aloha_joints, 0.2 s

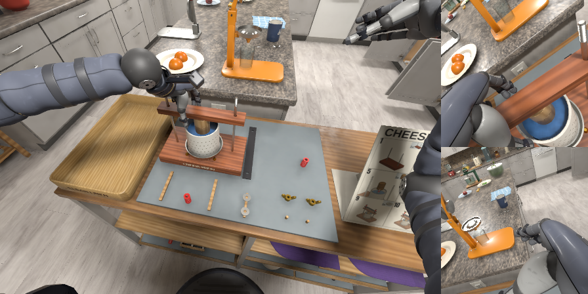R joints 56 33 1 111 47 -99 74, 587 -272 439, 44 69 -58, 85 -53 0, 96, tips 15 -12 123, 21 106 124, 4 106 125, -13 107 122, -28 104 102. L joints 93 44 -90 110 63 -65 60, 565 110 216, 0 -9 -100, -97 23 -2, 76, tips 15 -5 125, 23 -96 125, 7 -95 125, -10 -41 63, -21 -40 56. Torso joints 689. Base. Head 2 51. Camera 127 3 595, 63 2 -77, 4 -100 0
[1.616, 0.769, -1.569, 1.912, 1.104, -1.138, 1.044, 0.79, 0.015, -0.005, 0.125, 0.023, -0.096, 0.125, 0.007, -0.095, 0.125, -0.010, -0.041, 0.063, -0.021, -0.040, 0.056, 0.970, 0.580, 0.014, 1.945, 0.823, -1.731, 1.284, 1.00, 0.015, -0.012, 0.123, 0.021, 0.106, 0.124, 0.004, 0.106, 0.125, -0.013, 0.107, 0.122, -0.028, 0.104, 0.102, 0.689, 0.000, 0.000, 0.000, 0.038, 0.884]

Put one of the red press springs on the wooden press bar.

[1.616, 0.769, -1.569, 1.912, 1.104, -1.138, 1.044, 0.76, 0.015, -0.003, 0.125, 0.024, -0.091, 0.125, 0.007, -0.091, 0.125, -0.010, -0.041, 0.065, -0.022, -0.040, 0.058, 0.970, 0.580, 0.014, 1.945, 0.823, -1.731, 1.284, 1.00, 0.015, -0.012, 0.123, 0.021, 0.106, 0.124, 0.004, 0.106, 0.125, -0.013, 0.107, 0.122, -0.028, 0.104, 0.102, 0.689, 0.000, 0.000, 0.000, 0.039, 0.883]
